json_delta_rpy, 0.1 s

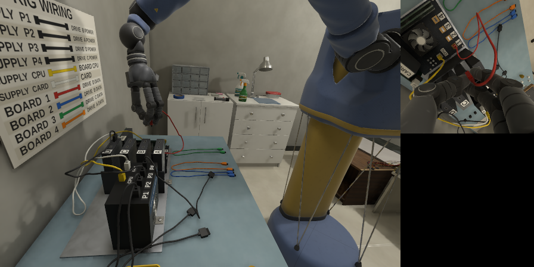R 204 -1024 1015, 26 19 -95, 54 78 31, 0, tips 0 -6 175, 15 14 180, -15 3 177. Base. Camera 787 -902 1231, -91 9 -41, 7 100 7

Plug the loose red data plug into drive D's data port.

{"arm": {"position": {"x": -20.1, "y": 4.3, "z": -4.2}, "rotation": {"roll": -0.4, "pitch": 0.0, "yaw": 0.3}, "thumb": {"thumb_x": 0.0, "thumb_y": -1.0, "thumb_z": 0.8}, "index": {"index_x": 0.0, "index_y": 1.0, "index_z": 0.0}}}
